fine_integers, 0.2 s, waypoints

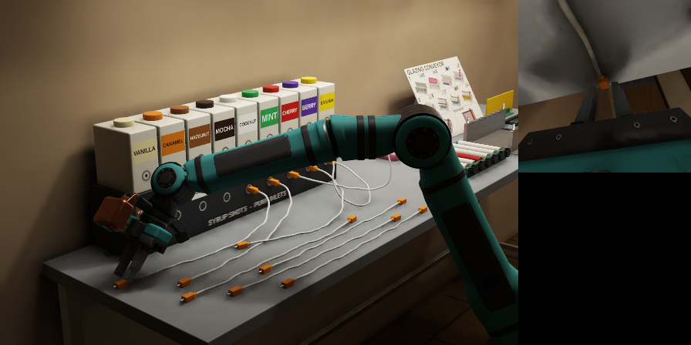R 815 483 30, 16 63 -76, -97 25 0, 25. Camera -175 1549 700, 49 -82 -30, -86 -51 -2
81485,48297,3027,-15443,19895,5714,2493

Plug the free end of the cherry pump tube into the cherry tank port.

81613,48588,1972,-15432,19891,5706,2493
